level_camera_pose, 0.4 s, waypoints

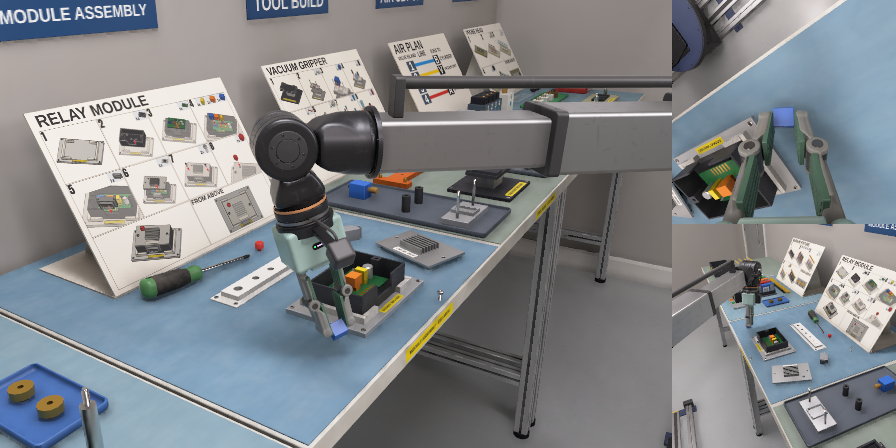R -6 392 675, 24 97 1, -86 21 -46, 19. Camera 446, 0 37 93, 100 1 0
R498598419524597501414521454019

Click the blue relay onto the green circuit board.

R494598417540582460422507437000
